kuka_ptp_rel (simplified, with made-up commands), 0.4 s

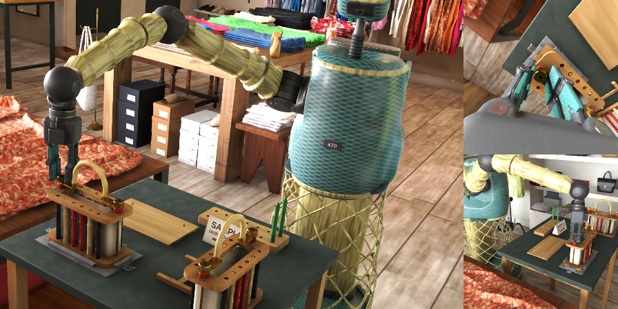R joints 127 37 24 59 137 75 165, 902 -557 185, 0 0 -100, -23 97 0, 28. Torso joints 540. Base. Camera 2037 277 801, -88 -30 -36, -36 93 10

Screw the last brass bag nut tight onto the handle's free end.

PTP_REL {A1 -0.31, A2 0.24, A3 0.82, A4 -0.26, A5 -0.58, A6 0.38, A7 -3.81}
GRIP(25.8)
